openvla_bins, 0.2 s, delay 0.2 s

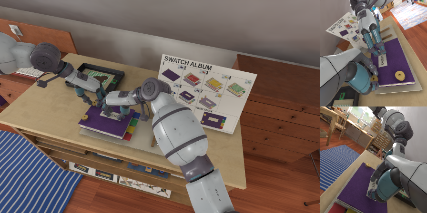R -200 35 696, -34 54 77, -91 -41 -12, 26, tips 21 35 153, 30 81 154, 6 81 154. L -307 -22 740, -8 63 77, -99 1 -12, 15, tips 21 -40 153, 34 -76 154, 9 -75 154. Base. Camera 672, 7 -63 -77

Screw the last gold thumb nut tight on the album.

128 128 128 128 128 128 66 128 128 128 128 128 128 128 128 128 128 128 128 123 165 174 0 128 128 128 128 128 128 128 128 128 128 128 128
